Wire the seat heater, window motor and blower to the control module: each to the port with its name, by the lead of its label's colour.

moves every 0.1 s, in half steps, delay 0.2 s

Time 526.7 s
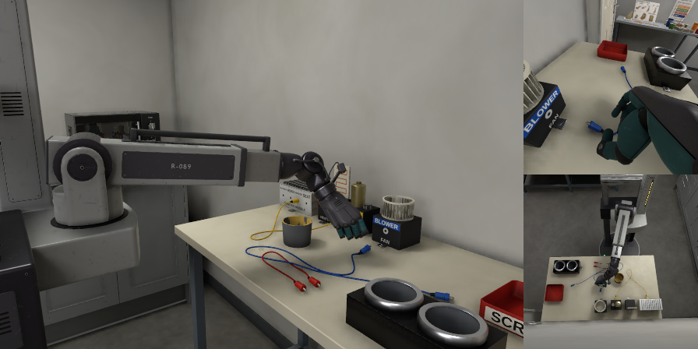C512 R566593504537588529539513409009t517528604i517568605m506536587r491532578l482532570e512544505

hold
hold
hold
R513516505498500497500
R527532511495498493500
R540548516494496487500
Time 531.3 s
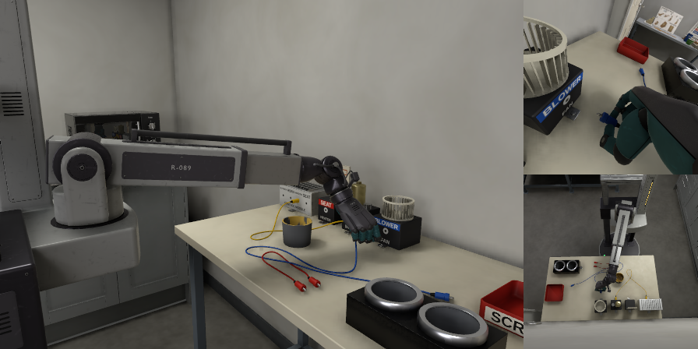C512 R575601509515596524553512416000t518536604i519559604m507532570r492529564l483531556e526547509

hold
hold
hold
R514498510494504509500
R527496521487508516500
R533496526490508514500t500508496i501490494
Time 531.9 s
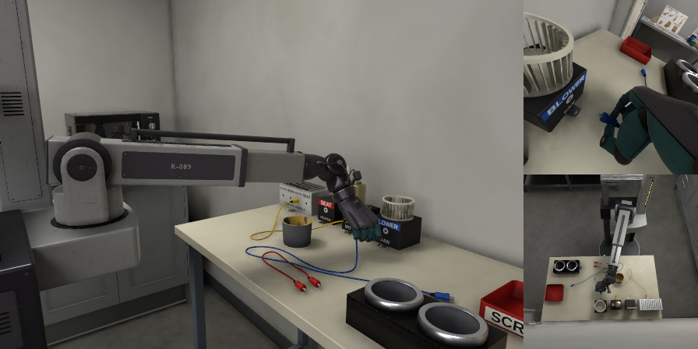C512 R575600509511597524553514416000t518536604i519559604m507533570r492529564l483531556e530545511

R532500524t500507496
R531500520t501508496
R530500518t501507496i502491495
R525500514
R517500510
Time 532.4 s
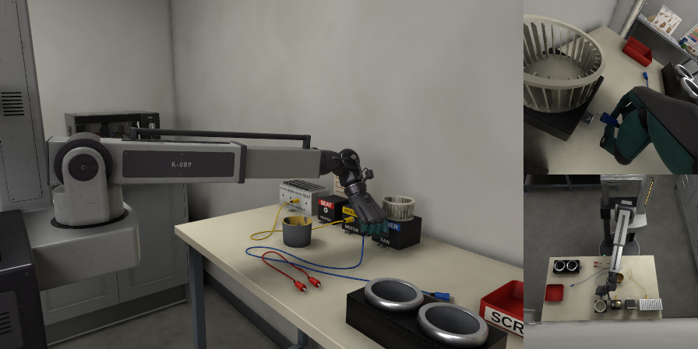C512 R582600514505598518548514414000t518536604i519559604m507533570r492529564l483531556e540545518

R510500508
R508500504
R508500504t501509495i502489493
R506500505t501511494i502487492
R506500505t502512493i503486491
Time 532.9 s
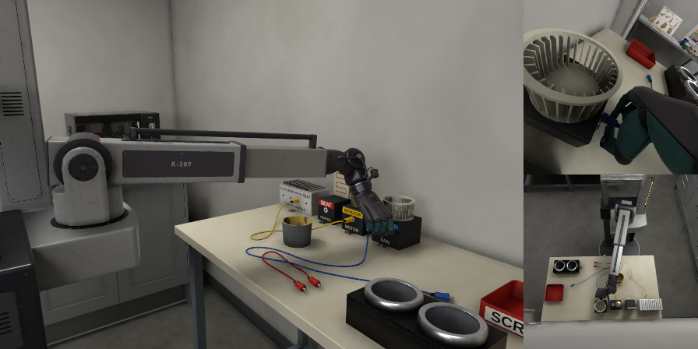C512 R586600517505598518548514413000t517536604i519559604m507533570r492529564l483531556e545545521

Rt502514492i502484489
Rt503515491i502483488
Rt504516491i504483488
hold
R507500507
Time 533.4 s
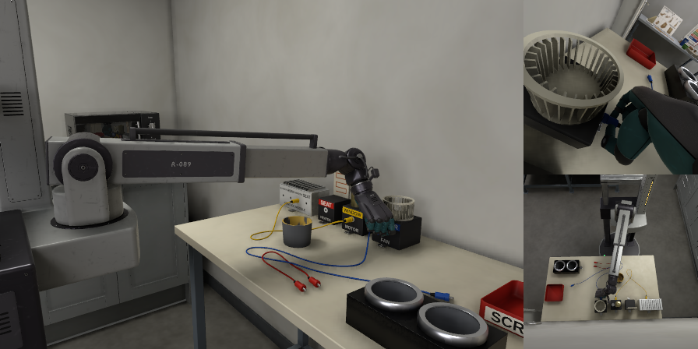C512 R587600517505598518548514413000t516536603i519559604m507533570r492529564l483531556e545545521

R511500509500502500500
R512502511
R515502511500502500500
R518502515500502500500
R518502515500502500500
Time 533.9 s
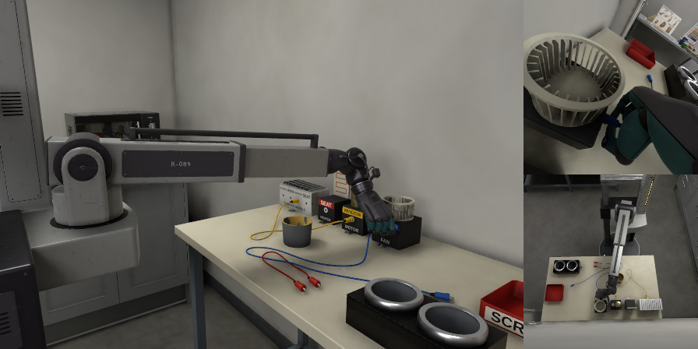C512 R587600517505598518547514413000t515537603i519559604m507533570r492529564l483531556e546545521

R515502514
R514502512
hold
hold
R507502510502506496500
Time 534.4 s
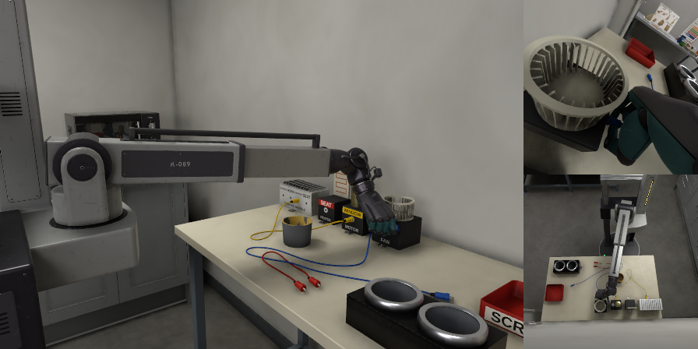C512 R588600518506598518545514412000t513537603i519559604m507533570r492529564l483531556e547545522

R501504509506512491500
R504504509504510492500
R510502510
R514502512
R516502513498500501500
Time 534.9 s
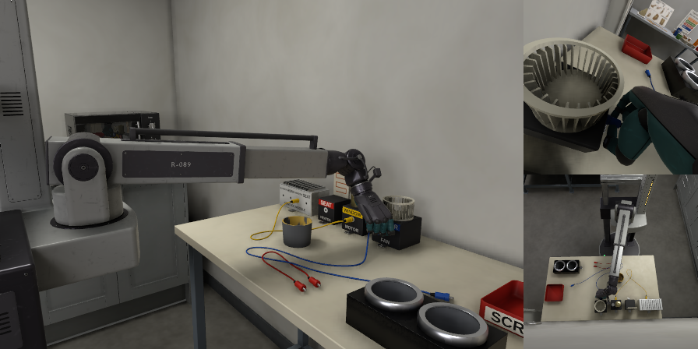C512 R588600518512597521540514409000t514537603i519559604m507533570r492529564l483531556e545546522

R515502514
hold
hold
R510500510
hold
R507500507500498500500
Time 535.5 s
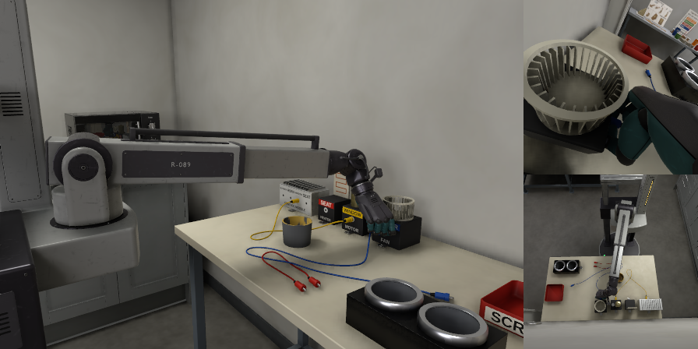C512 R589600519512597520539514409000t513538602i519559605m507533570r492529564l483531556e546546523

R502498503500496500500
R500498503500494500500
R497498502500492500500
R494498499
R493498497498494501500t504515491
R494498499
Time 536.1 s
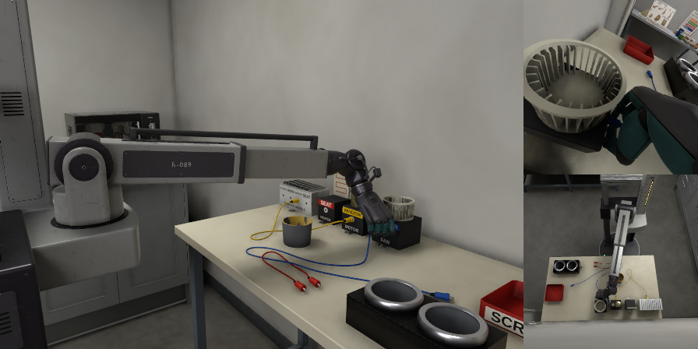C512 R589600519512597522543515411000t515537603i519559605m507533570r492529564l483531556e544546522

hold
hold
Rt501508496i502491495r500500499
R497498500t501500500i500500499r500500501l500501500
R497496500t500499500i500501500r499500500l500500499
Rr500500499l500499500
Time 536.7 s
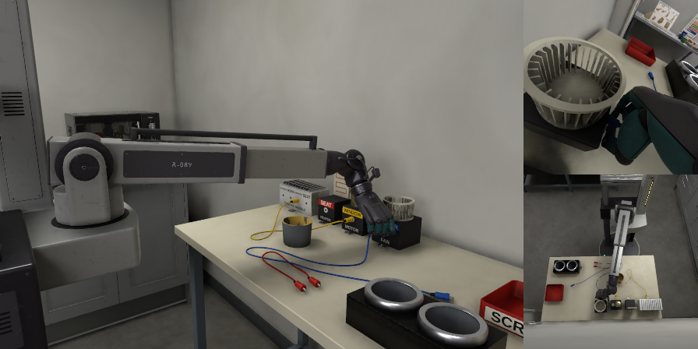C512 R588600519511597521544514412000t516537603i519560605m507533570r492529564l483531556e544545521

Rt500499500i500499500r500500499l500499500
Rt500498500i500500499l500500501
Rt499495500i499504500m500500501r500500501
Rt500491501i499507500m500501508r500501505l501499505
Rt501494501i499506500m500502510r500501505l500500506
R496488498t502497500i500502500m500501506l500501510
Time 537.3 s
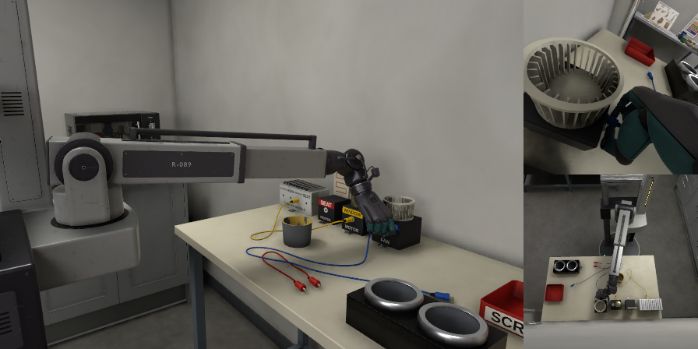C512 R588600518511597521544514412001t516532604i518564605m507533571r492528565l483531556e544545521

R490464492500502500500m500500507r499502508l499501506
R485448481500510497500m500501506l500500503
R485444469501522492500r499501506l500500505
R490456451499532488500m500501503l500501506
R497478433499536488500m500501502
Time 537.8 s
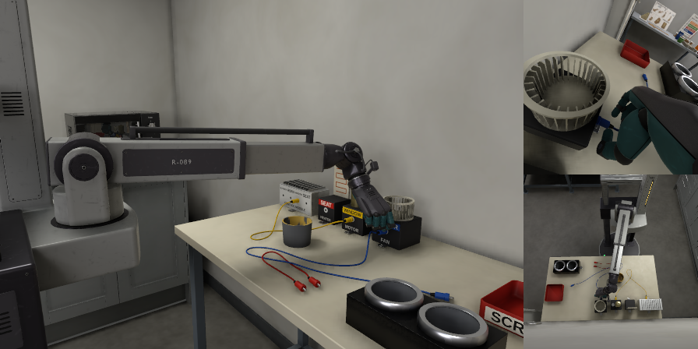C512 R585592516514597521540514409008t518528604i518568606m507534583r491531576l482531565e541537519

R502494423498536490500m500501502l500501502
R504500422496534488500l500501501
R503502420495536489500m500501501
R503502420495536489500
R504500422495536489500
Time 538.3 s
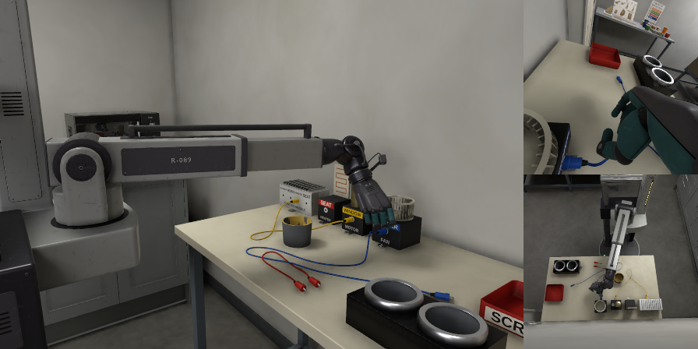C512 R585587499529595514514510401009t518528604i518568606m507535586r491531578l482532570e540537511

R504500422493536490500
R504502422493536490500
R504502422492536489500
R505504423490534490500
R507506422490536492500
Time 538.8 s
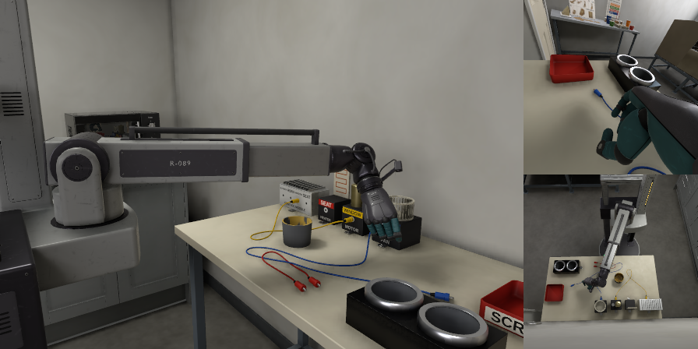C512 R587587475541591496478505403009t518528604i518568605m507536586r491531578l482532570e545540498

R506510428491534494500
R504514443494528495500
R503516462494520495500
R502512482496512498500
R503508493
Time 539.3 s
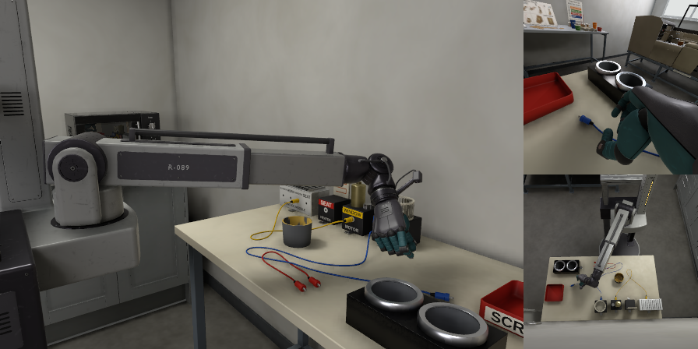C512 R588590456543587477451501413009t518528604i518568605m507536586r491531578l482532570e553545489

hold
hold
hold
R515514490
R530530477499498498500
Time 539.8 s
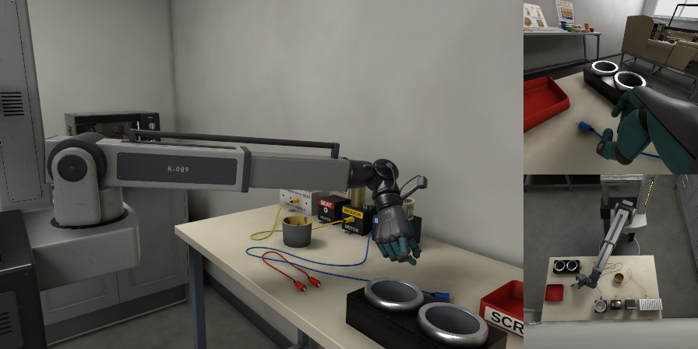C512 R588591454543587474448500415009t518528604i518568605m507536586r491531578l482532570e554546488

R545546466
R550554463498496501500
R541556471
R525548483
R510532493
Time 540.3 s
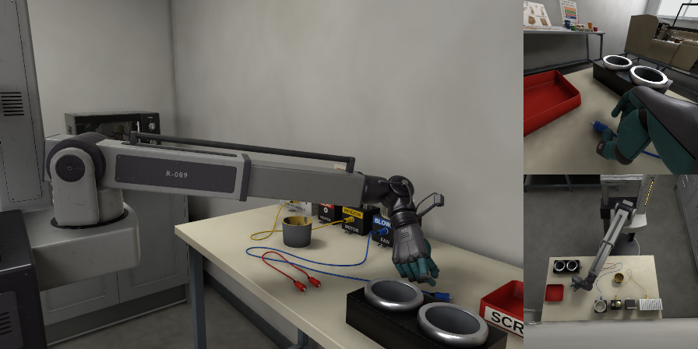C512 R598603446543587474450499413009t518528604i518568605m507536586r491531578l482532570e563557482

R503516498
R500506500
hold
hold
R501500502
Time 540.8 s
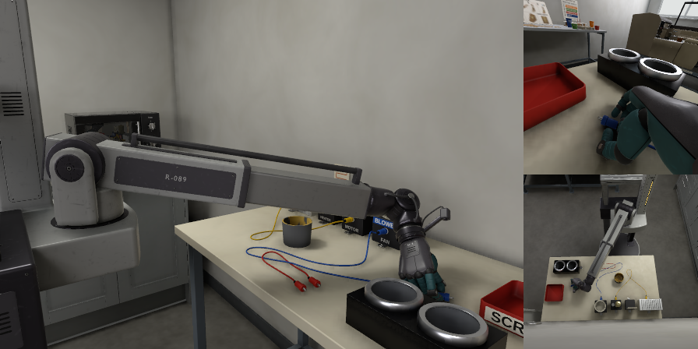C512 R600608445543586475450500413009t518528604i518568605m507536586r491531578l482532570e565561481

hold
R501504502
R500510500502500499500
R500510500
R498508501t500502500i500498500
Rt500505500i500496500
Ri500496500
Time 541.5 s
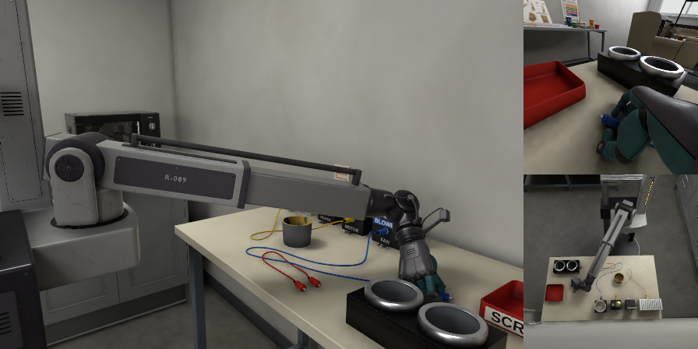C512 R599609445544586475450500413008t518528604i518566605m507536586r491531578l482532570e564562480

R501504502i500496500
Rt499502500i500496500
Rt499502500i500496500
Rt500502500i501496499
Rt499500500i500499500
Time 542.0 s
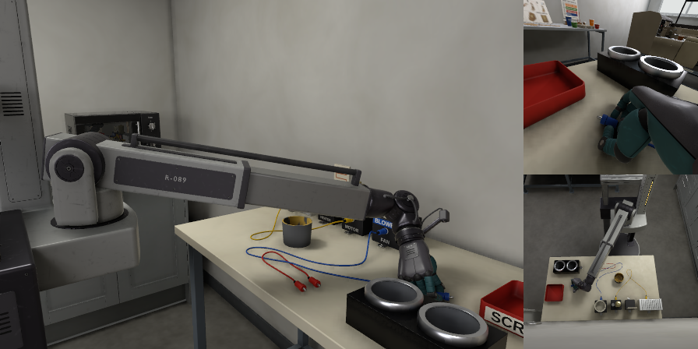C512 R599609445544586475450500413000t518533604i519561604m507536586r491531578l482532570e564562481

Rt500502499i501497499m500500499r500500498
Rt500505497i501495497m500498496r500499496l501499497
R501504502t500507497i501493496l502499496
Rm500498496r500499496
Rt500507497i501492496m500498496r500499496l502500496
